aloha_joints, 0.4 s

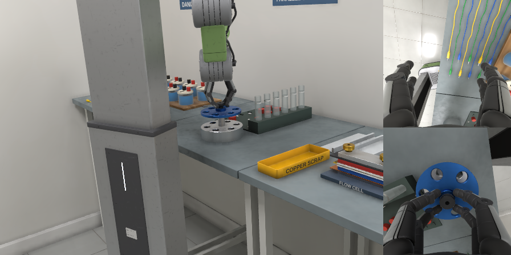R joints -32 -58 66 101 126 140 19, 265 -82 129, 0 0 -100, -75 66 0, 23, tips 19 -19 146, 18 20 147, -18 19 147, -18 -19 147. L joints 52 -15 81 47 120 148 -125, 338 528 201, 0 0 -100, 98 -21 0, 126, tips 18 74 147, 18 -74 147, -18 -74 147, -18 74 147. Torso joints 830. Base. Camera -1033 -928 508, 76 58 -29, 58 -81 -8
[0.908, -0.269, 1.421, 0.815, 2.087, 2.589, -2.176, 1.00, 0.018, 0.074, 0.147, 0.018, -0.074, 0.147, -0.018, -0.074, 0.147, -0.018, 0.074, 0.147, -0.558, -1.011, 1.151, 1.760, 2.201, 2.441, 0.339, 0.18, 0.019, -0.019, 0.146, 0.018, 0.020, 0.147, -0.018, 0.019, 0.147, -0.018, -0.019, 0.147, 0.830, 0.000, 0.000, 0.000]

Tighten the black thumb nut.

[0.908, -0.270, 1.430, 0.809, 2.082, 2.595, -2.182, 1.00, 0.018, 0.074, 0.147, 0.018, -0.074, 0.147, -0.018, -0.074, 0.147, -0.018, 0.074, 0.147, -0.556, -1.036, 1.185, 1.747, 2.212, 2.429, -0.562, 0.18, 0.018, -0.019, 0.146, 0.018, 0.020, 0.147, -0.018, 0.019, 0.147, -0.018, -0.019, 0.147, 0.829, 0.000, 0.000, 0.000]
